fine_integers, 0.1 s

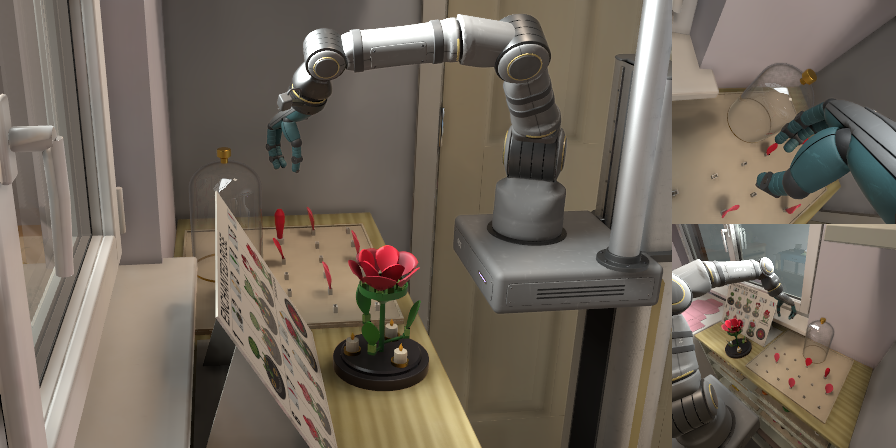R 522 58 265, -6 9 -99, 52 -84 -11, 35, tips 13 16 104, 17 63 106, 3 63 105. Base. Camera 626 1455 711, -13 -92 -37, -99 13 1
52160,5836,26494,-29204,-8334,419,3523,1258,1551,10448,1740,6325,10554,311,6343,10520,0,0,0

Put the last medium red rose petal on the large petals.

56832,-522,27962,-28172,-12658,241,3535,1249,1572,10447,1736,6285,10553,315,6299,10516,-6,-7,-3
